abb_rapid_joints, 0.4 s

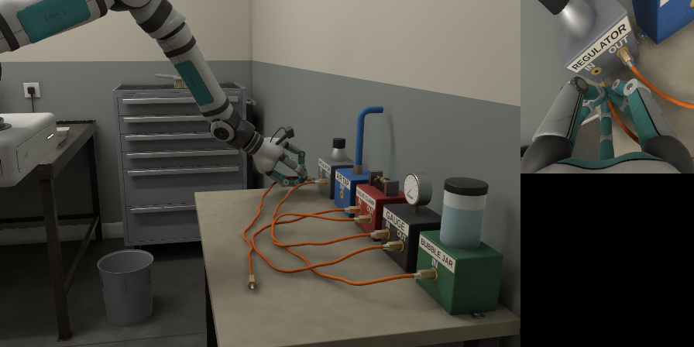R joints -32 58 88 63 -30 142, 752 306 43, 81 -2 -59, -59 1 -81, 5, tips 0 -10 140, 10 -4 143, 8 7 143, -8 7 143, -10 -4 143. Torso joints 685. Base. Camera 410 -897 384, 18 95 -26, 98 -19 0
MoveAbsJ [-32.3,57.7,88.3,62.9,-30.1,141.7], vmax, fine, tool0;
g_MoveTo 4.9;
Set_thumb [0.0,-9.6,139.7];
Set_index [10.3,-4.0,142.6];
Set_middle [8.0,7.1,142.8];
Set_ring [-8.1,7.5,142.9];
Set_little [-10.5,-4.3,142.8];
Set_torso [684.6];
Set_base [0.0,0.0,0.0];

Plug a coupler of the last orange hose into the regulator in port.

MoveAbsJ [-32.6,58.9,88.1,58.4,-33.4,146.1], vmax, fine, tool0;
g_MoveTo 24.9;
Set_thumb [0.0,9.7,124.7];
Set_index [-24.3,7.7,107.8];
Set_middle [-15.3,-21.6,108.0];
Set_ring [15.7,-21.4,107.7];
Set_little [24.7,8.1,108.0];
Set_base [0.0,-0.1,0.0];
